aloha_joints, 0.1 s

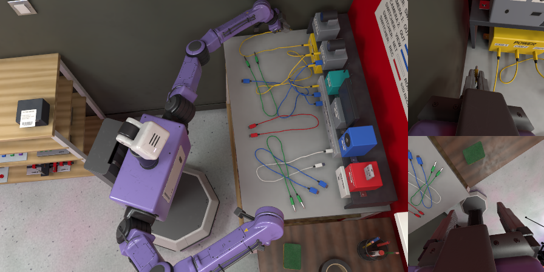R joints 139 26 66 82 90 121 -172, 489 -114 306, 0 0 -100, 0 -100 0, 94. L joints 131 104 63 55 -71 -68 -15, 374 858 81, 58 29 -76, 33 -94 -10, 10. Torso joints 686. Base. Camera 423 -269 1528, -17 32 -93, 95 31 -7
[2.286, 1.810, 1.106, 0.965, -1.239, -1.189, -0.256, 0.10, 2.424, 0.455, 1.159, 1.424, 1.579, 2.116, -3.007, 1.00, 0.686, 0.000, 0.000, 0.000]

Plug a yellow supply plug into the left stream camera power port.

[2.247, 1.912, 1.367, 1.195, -1.391, -1.404, -0.057, 0.05, 2.423, 0.455, 1.159, 1.423, 1.579, 2.115, -3.007, 1.00, 0.686, 0.000, 0.000, 0.000]
